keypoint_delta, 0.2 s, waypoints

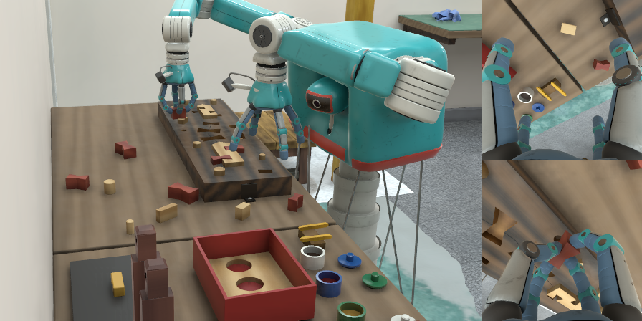R -154 489 1647, 1 100 0, -34 0 94, 5, tips 0 -8 122, 21 0 122, 0 10 123, -21 0 122. L 65 416 1190, 0 100 0, -39 0 92, 126, tips 0 73 123, 73 0 123, 0 -73 123, -73 0 123. Base. Camera 599, 1 36 93, 100 -3 0

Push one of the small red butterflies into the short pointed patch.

R512499555498500505502500496t500528475i460500467m500460458r541500466 L500500500 B500500500
